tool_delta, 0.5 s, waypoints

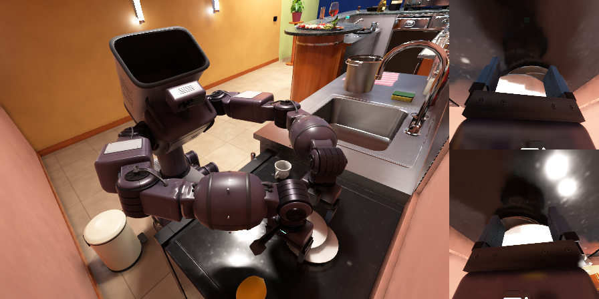R 119 529 308, 3 100 4, -71 0 71, 80. L 223 527 411, -4 100 -4, 70 0 -71, 80. Camera 570, -5 58 82, 100 9 0

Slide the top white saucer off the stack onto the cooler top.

R496606502500498499499 L495393501500497500499
